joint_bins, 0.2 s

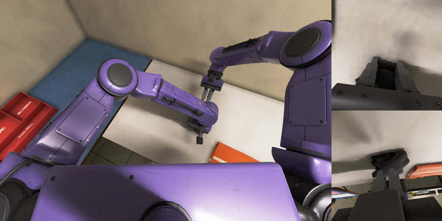R joints 113 16 18 77 15 -89 52, 454 -207 869, -58 21 -79, -33 -94 -1, 14. L joints 94 -20 57 82 -61 -66 91, 322 -160 797, 0 0 -100, 43 91 0, 39. Torso joints 768. Base. Camera 112 -1 1462, 44 -1 -90, -2 -100 0

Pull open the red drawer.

129 128 128 129 128 129 128 37 128 128 128 129 128 128 129 105 128 128 128 128
